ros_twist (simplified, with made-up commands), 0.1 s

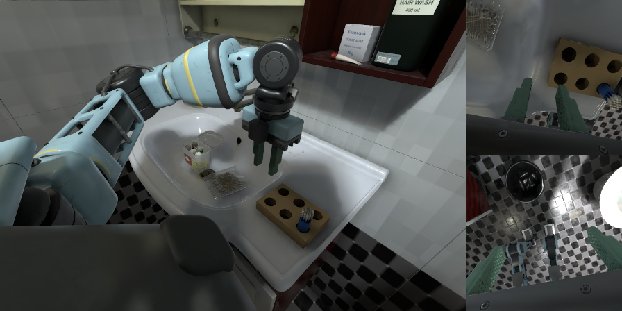R 408 -142 958, 0 0 -100, 0 -100 0, 110. L 435 344 929, 0 0 -100, 17 -99 0, 33. Base. Head 59 36. Camera 192 75 1212, 41 69 -59, 86 -51 0

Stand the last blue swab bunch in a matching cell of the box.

right_twist: {linear: {x: 0.000, y: 0.000, z: 0.000}, angular: {x: 0.00, y: 0.00, z: 0.00}}
right_gripper: {position: 0.110}
left_twist: {linear: {x: 0.017, y: -0.226, z: 0.027}, angular: {x: 0.00, y: 0.06, z: -0.06}}
left_gripper: {position: 0.033}
cmd_vel: {linear: {x: 0.000, y: 0.000}, angular: {z: 0.00}}
head: {pan: 0.00, tilt: 0.00}
